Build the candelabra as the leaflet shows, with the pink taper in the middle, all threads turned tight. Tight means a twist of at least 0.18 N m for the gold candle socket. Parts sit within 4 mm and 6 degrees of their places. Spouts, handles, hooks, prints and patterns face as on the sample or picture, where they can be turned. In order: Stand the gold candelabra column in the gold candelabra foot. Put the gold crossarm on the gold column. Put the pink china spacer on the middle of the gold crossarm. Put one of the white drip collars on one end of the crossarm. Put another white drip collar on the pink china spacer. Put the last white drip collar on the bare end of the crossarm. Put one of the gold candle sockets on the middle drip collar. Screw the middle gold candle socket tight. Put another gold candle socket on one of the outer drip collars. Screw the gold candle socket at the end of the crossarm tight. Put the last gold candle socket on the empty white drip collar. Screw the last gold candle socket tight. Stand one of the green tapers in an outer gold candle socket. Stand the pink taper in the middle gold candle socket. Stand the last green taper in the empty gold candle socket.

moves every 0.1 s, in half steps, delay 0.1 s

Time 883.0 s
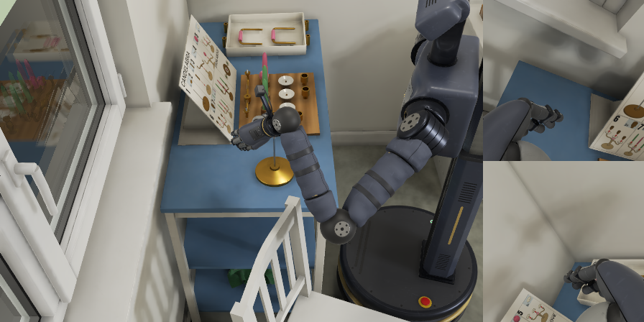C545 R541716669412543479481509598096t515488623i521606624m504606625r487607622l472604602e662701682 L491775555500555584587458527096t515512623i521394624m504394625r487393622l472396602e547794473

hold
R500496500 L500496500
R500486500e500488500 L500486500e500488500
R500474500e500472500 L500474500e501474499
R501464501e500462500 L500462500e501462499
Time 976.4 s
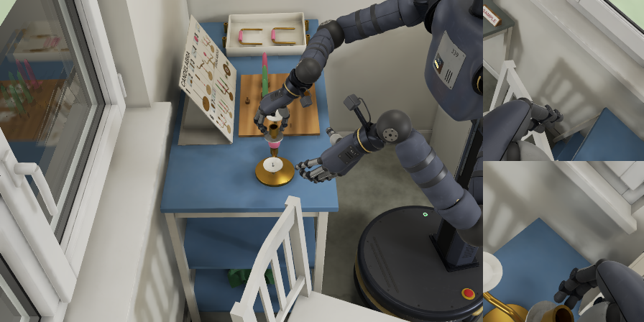C545 R508784561501600501401501485035t515522624i524571625m506572625r490541565l479539559e558753639 L531735487461554574564458565096t515512623i521394624m504394625r487393622l472396602e619754440

R500500500497396500500e506472548
R500498500497404500500
R500498500497408500500
R497498500499410499500
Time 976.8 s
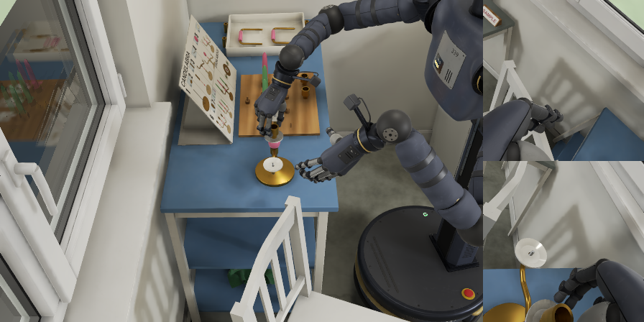C545 R509784561500600501440501420035t515522624i524571625m506572625r490540566l478539560e560747650 L531735487461555574564458565096t515512623i521394624m504394625r487393622l472396602e619754440

R499498499499408499500
R499500499500402500500
R499500499499398501500
R501500499500394500500
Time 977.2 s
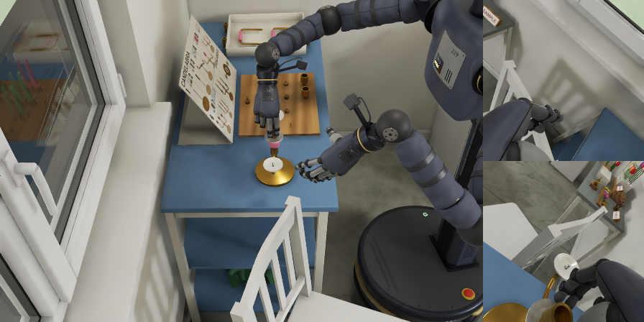C545 R508784561500600501505501400035t515522624i524571625m506572625r490540566l478539560e556745643 L531735487461555574564458565096t515512623i521394624m504394625r487393622l472396602e619754440

R501500499500392500500t500503500i500498500m500496500e470456398
R501500499500402500500t500505500i500496500m500495500
R500498500500418500500m500495500
R501500501501450501500t500504500i500496500m500495500
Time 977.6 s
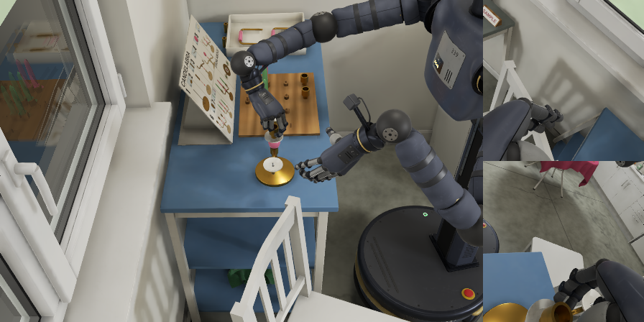C545 R508784561500600500573500432030t515524624i524570625m506569626r490540566l478539560e549738622 L531735487461555574564458565096t515512623i521394624m504394625r487393622l472396602e619754440

R500500503501484501500t500504500i500496500m500495500
R500500503501520501500t500499500i500499500m500495500
R500502503501552501500t500502499m500499499
R497502503500580500500t501507498i499498499m500498498r500501499l500500499e513526597
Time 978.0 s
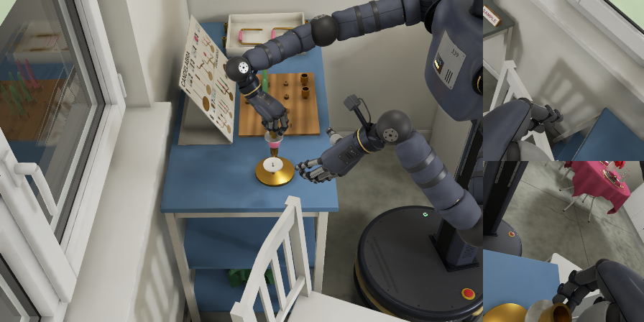C545 R508784561500600500583500444025t515526625i524567625m506564626r490540566l478539560e549736616 L531735486461554574564458565096t515512623i521394624m504394625r487393622l472396602e619754440

R497500503500600500500t502512497i499496499m500496498r500500497l501500497
R500500503500606500500t502512498i499495499m500494498
R501498501499606501500i499494499r500500497l501501497
R501498501497602500500t502510498r500500497l501501497
